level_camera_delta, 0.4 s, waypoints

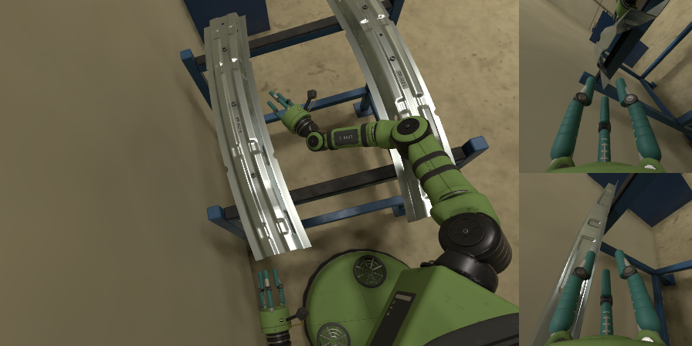R -98 947 583, -61 10 78, 74 43 52, 36. L -126 939 8, -17 -1 98, 85 50 15, 36. Camera 1731, -15 94 31, 99 16 0

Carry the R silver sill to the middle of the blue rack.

R464508480493489506500 L479517533496511511500
